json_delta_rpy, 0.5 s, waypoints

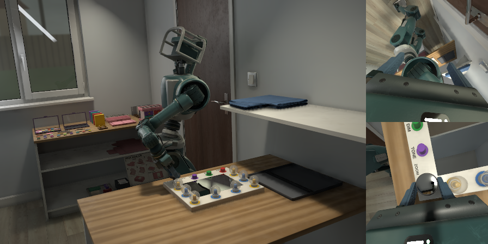R -108 -482 66, 47 14 -87, 29 -96 0, 51. L 101 362 418, 14 -57 -81, 84 -37 40, 110. Base. Camera -255 -1894 618, 14 97 -21, 99 -15 -6

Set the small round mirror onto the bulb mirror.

{"right": {"position": {"x": 3.3, "y": 0.4, "z": -12.1}, "rotation": {"roll": 0.0, "pitch": -0.1, "yaw": 0.0}, "grip": 0.36}, "left": {"position": {"x": -0.1, "y": 0.0, "z": 0.1}}, "base": {"forward": 0.1, "left": 0.1, "turn_left": 0.0}}
